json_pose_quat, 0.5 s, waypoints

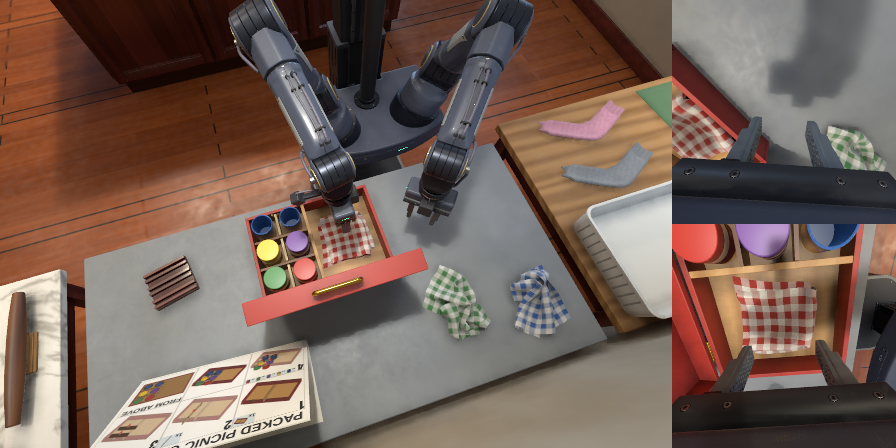R 430 -241 947, 0 7 -100, -100 0 0, 71. L 487 -42 925, 9 -3 -100, 65 76 3, 50. Base. Camera 758 -345 1730, -36 10 -93, 30 95 -2
{"right": {"position": [0.430, -0.241, 0.947], "rotation": [0.026, -0.707, 0.707, 0.024], "gripper": 0.071}, "left": {"position": [0.487, -0.042, 0.925], "rotation": [0.046, 0.349, 0.936, -0.001], "gripper": 0.050}, "base": [0.000, 0.000, 0.000]}

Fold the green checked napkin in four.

{"right": {"rotation": [0.027, -0.707, 0.707, 0.024]}, "left": {"position": [0.601, -0.008, 0.859], "rotation": [0.002, 0.053, 0.999, -0.004]}}
